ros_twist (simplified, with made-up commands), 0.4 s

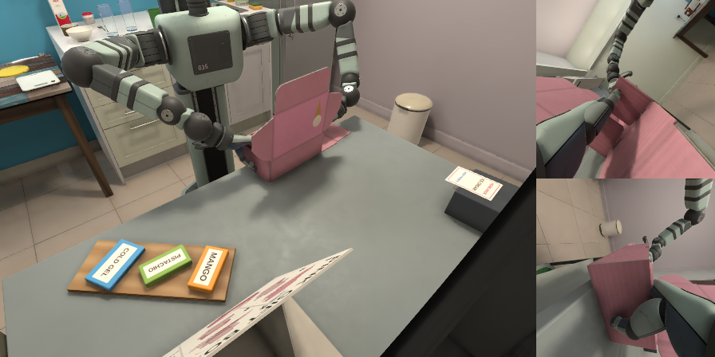R 532 -41 849, 47 26 -85, -27 95 14, 7, tips 13 27 104, 17 45 104, 3 48 104, -11 46 102. L 463 180 824, 13 -53 -84, -17 82 -54, 25, tips 47 -87 62, 23 -121 81, 4 -129 85, -14 -120 82. Base. Camera 1152 -327 1379, -68 35 -65, 48 88 -3

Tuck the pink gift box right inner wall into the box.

right_twist: {linear: {x: 0.002, y: -0.003, z: -0.008}, angular: {x: 0.20, y: 0.04, z: 0.13}}
right_gripper: {position: 0.000}
right_thumb: {thumb_x: -0.001, thumb_y: 0.003, thumb_z: 0.000}
right_index: {index_x: 0.000, index_y: -0.003, index_z: 0.000}
right_middle: {middle_x: 0.000, middle_y: -0.003, middle_z: 0.000}
right_ring: {ring_x: 0.000, ring_y: 0.000, ring_z: 0.000}
left_twist: {linear: {x: -0.001, y: 0.000, z: 0.001}, angular: {x: 0.00, y: 0.00, z: 0.00}}
left_gripper: {position: 0.010}
left_thumb: {thumb_x: -0.003, thumb_y: 0.000, thumb_z: 0.001}
left_index: {index_x: -0.001, index_y: 0.005, index_z: 0.002}
left_middle: {middle_x: 0.000, middle_y: 0.000, middle_z: 0.000}
left_ring: {ring_x: 0.000, ring_y: -0.002, ring_z: 0.000}
cmd_vel: {linear: {x: 0.000, y: 0.000}, angular: {z: 0.000}}
